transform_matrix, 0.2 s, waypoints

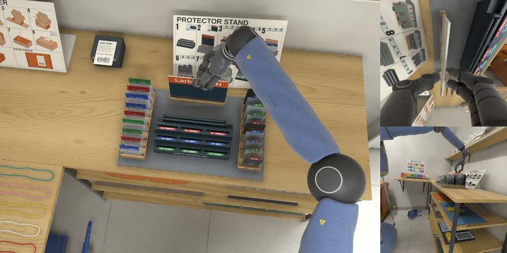R 1063 -162 1071, 5 47 -88, -98 21 6, 16, tips 0 -19 176, 15 19 178, -15 19 178. Base. Camera 447 -66 2200, 36 -3 -93, -10 -100 0
matrix: -0.216 -0.975 0.046 1.063 -0.856 0.211 0.473 -0.162 -0.471 0.063 -0.880 1.071; gripper: 0.016; thumb: 0.000 -0.019 0.176; index: 0.015 0.019 0.178; middle: -0.015 0.019 0.178
base: 0.000 0.000 0.000

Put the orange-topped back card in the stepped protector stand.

matrix: -0.212 -0.976 0.041 1.064 -0.859 0.206 0.469 -0.163 -0.466 0.064 -0.882 1.054; gripper: 0.002; thumb: 0.000 -0.013 0.174; index: 0.015 0.014 0.176; middle: -0.015 0.014 0.176
